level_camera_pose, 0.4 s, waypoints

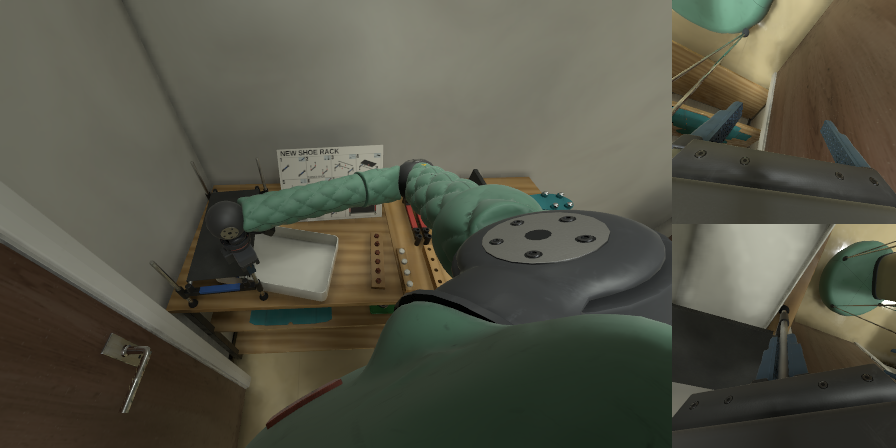R -247 657 388, 0 100 0, 59 0 -81, 11. L -296 957 -183, -25 87 42, -90 -5 -44, 110. Base. Head -38 50. Camera 1653, 0 77 64, 100 0 0
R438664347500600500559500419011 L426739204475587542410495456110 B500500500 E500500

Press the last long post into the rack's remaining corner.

R439664347500600500559500419024 E501500
